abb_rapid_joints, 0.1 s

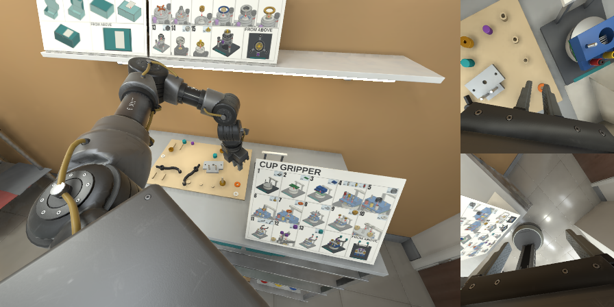R joints 133 31 -119 95 -83 35 146, 529 -288 376, 0 0 -100, 0 -100 0, 110. L joints 100 56 -118 115 -62 -10 -40, 489 372 100, 19 -4 -98, -11 -99 2, 22. Torso joints 829. Base. Head 44 44. Camera 111 57 648, 52 49 -70, 69 -73 0
T_ROB_R: MoveAbsJ [132.8,31.0,-119.3,94.6,-83.1,35.2,146.3], vmax, fine, tool0;
T_ROB_R: g_MoveTo 110.0;
T_ROB_L: MoveAbsJ [100.2,55.9,-117.6,114.7,-62.3,-10.5,-40.2], vmax, fine, tool0;
T_ROB_L: g_MoveTo 22.0;
Set_torso [828.7];
Set_base [0.0,0.0,0.0];
Set_head [43.5,44.1];

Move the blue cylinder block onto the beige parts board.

T_ROB_R: MoveAbsJ [133.0,31.1,-119.1,94.9,-83.1,35.3,146.6], vmax, fine, tool0;
T_ROB_L: MoveAbsJ [101.7,46.5,-114.9,107.5,-68.2,-3.9,-24.5], vmax, fine, tool0;
